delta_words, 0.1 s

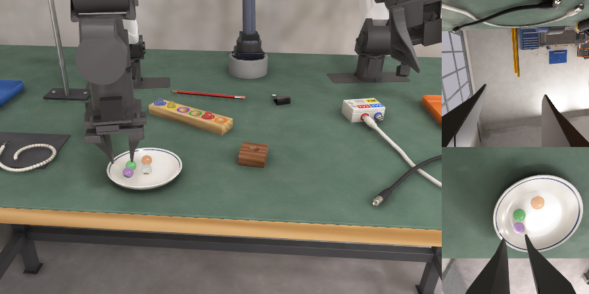R -151 349 589, 3 99 -15, 98 0 17, 26. L 401 258 779, 8 19 -98, 96 -27 3, 75. Camera 395, 0 49 87, 100 -1 0

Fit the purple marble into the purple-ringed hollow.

R right 4 down 7 near 3 tipaway 0 L right 0
